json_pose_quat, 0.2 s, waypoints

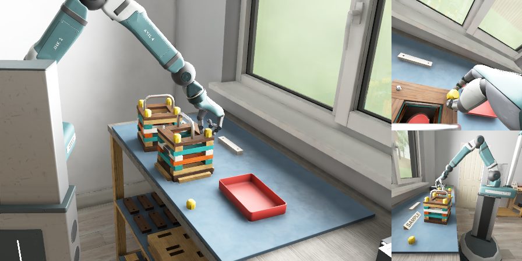R 217 -533 175, 17 11 -98, -2 -99 -11, 13, tips 14 26 125, 15 66 125, 6 43 74. Base. Camera -1079 -396 714, 92 -7 -38, -6 -100 3
{"arm": {"position": [0.217, -0.533, 0.175], "rotation": [0.054, -0.995, 0.015, -0.087], "gripper": 0.013, "thumb": [0.014, 0.026, 0.125], "index": [0.015, 0.066, 0.125], "middle": [0.006, 0.043, 0.074]}, "base": [0.000, 0.000, 0.000]}

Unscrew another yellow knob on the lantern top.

{"arm": {"position": [0.217, -0.534, 0.175], "rotation": [0.051, -0.991, 0.053, -0.114], "gripper": 0.000, "thumb": [0.016, 0.034, 0.123], "index": [0.016, 0.059, 0.123], "middle": [0.006, 0.043, 0.075]}}
